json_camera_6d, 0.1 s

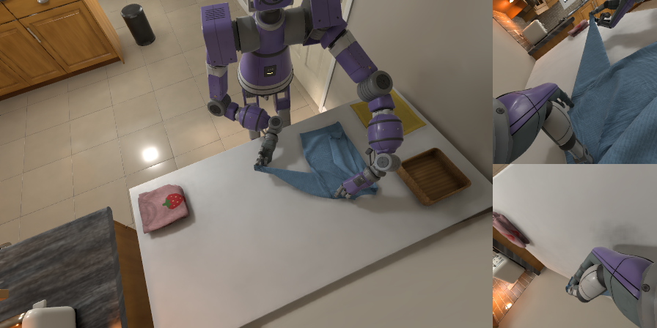R 47 6 1054, -35 57 -74, -7 78 62, 0, tips 15 39 124, 17 53 124, 7 45 63, -10 44 56. L 433 117 1050, 9 47 88, 91 -40 12, 67, tips 15 12 123, 16 -96 126, 7 -43 74, -10 -40 66. Base. Camera 1833, -9 -47 -88
{"right": {"position": [0.047, 0.006, 1.054], "rotation": [-0.933, -0.271, 0.235, -0.068, 0.778, 0.625], "gripper": 0.000, "thumb": [0.015, 0.039, 0.124], "index": [0.017, 0.053, 0.124], "middle": [0.007, 0.045, 0.063], "ring": [-0.010, 0.044, 0.056]}, "left": {"position": [0.433, 0.117, 1.050], "rotation": [-0.414, -0.784, 0.463, 0.906, -0.405, 0.125], "gripper": 0.067, "thumb": [0.015, 0.012, 0.123], "index": [0.016, -0.096, 0.126], "middle": [0.007, -0.043, 0.074], "ring": [-0.010, -0.040, 0.066]}, "base": [0.000, 0.000, 0.000]}

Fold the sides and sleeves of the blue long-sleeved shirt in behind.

{"right": {"position": [0.047, 0.006, 1.054], "rotation": [-0.933, -0.271, 0.235, -0.069, 0.778, 0.625], "gripper": 0.000, "thumb": [0.020, 0.072, 0.107], "index": [0.023, 0.024, 0.107], "middle": [0.007, 0.045, 0.063], "ring": [-0.010, 0.043, 0.057]}, "left": {"position": [0.433, 0.118, 1.052], "rotation": [-0.414, -0.784, 0.462, 0.905, -0.407, 0.120], "gripper": 0.062, "thumb": [0.015, 0.007, 0.125], "index": [0.016, -0.088, 0.128], "middle": [0.007, -0.043, 0.074], "ring": [-0.010, -0.040, 0.065]}, "base": [0.000, 0.000, 0.000]}
